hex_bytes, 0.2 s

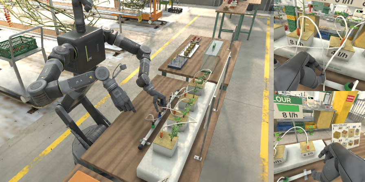R -35 646 815, 43 88 19, 41 0 -91, 28, tips 15 17 124, 15 77 125, 6 44 74, -10 40 66, -21 39 59. L 138 833 1023, 1 74 -68, -100 -2 -5, 8, tips 15 -30 125, 15 -63 125, 7 -44 74, -10 -42 64, -22 -39 59. Base. Camera 917, -1 56 83, 100 1 0

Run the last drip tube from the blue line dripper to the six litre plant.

6786986D27E87DC832B3D8008008008008008008008008008008008008008008007F67FD776800800800E158007F980C80681380A8008008007FF7FD80C800800800800800800
